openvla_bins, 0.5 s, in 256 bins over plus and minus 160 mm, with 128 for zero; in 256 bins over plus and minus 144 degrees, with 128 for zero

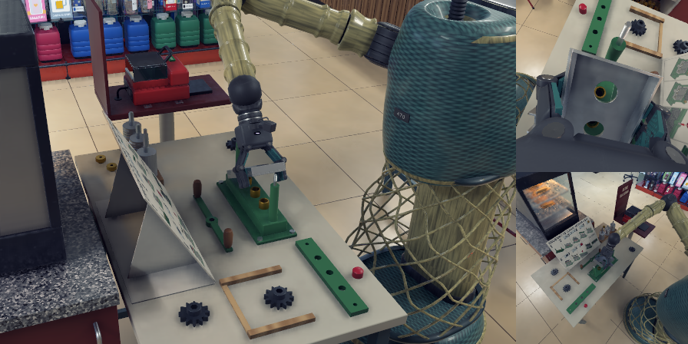R 12 21 1627, 20 98 -5, -92 17 -36, 89. Base. Camera 969, 4 -86 -51

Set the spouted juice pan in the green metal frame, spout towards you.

130 136 128 128 128 128 173 128 128 128
